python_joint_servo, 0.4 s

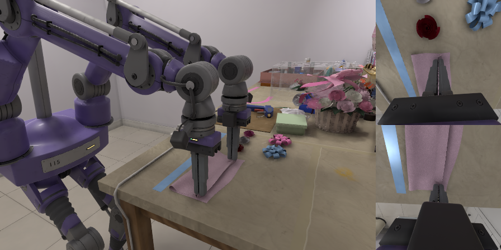R joints -11 38 103 -2 80 -77, 565 -61 761, 0 0 -100, 100 -3 0, 2. L joints -5 38 103 -1 80 -87, 573 121 761, 0 -1 -100, 100 -3 0, 2. Torso joints 203. Camera 766 -434 1068, -49 80 -34, 86 51 -4
right.servo_j([-0.186, 0.671, 1.794, -0.034, 1.390, -1.349])
right.gripper.move(0.002)
left.servo_j([-0.087, 0.668, 1.791, -0.009, 1.388, -1.515])
left.gripper.move(0.002)
torso.move(0.203)

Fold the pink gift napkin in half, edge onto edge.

right.gripper.move(0.028)
left.servo_j([-0.091, 0.669, 1.789, -0.018, 1.391, -1.510])
left.gripper.move(0.028)
